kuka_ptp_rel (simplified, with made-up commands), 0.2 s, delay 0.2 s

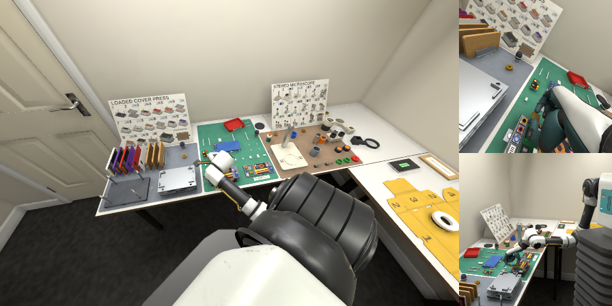R joints -4 15 105 -3 -64 44, 443 -341 833, 13 12 -98, 83 -56 4, 4, tips 18 32 106, 18 60 108, 6 43 68, -10 41 61, -21 40 55. Torso joints 405. Base. Head -47 49. Camera 49 -61 1505, 45 -48 -76, -73 -69 1

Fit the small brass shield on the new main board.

PTP_REL {A1 -1.73, A2 -0.84, A3 -0.06, A4 -0.81, A5 1.98, A6 0.27}
GRIP(1.3)
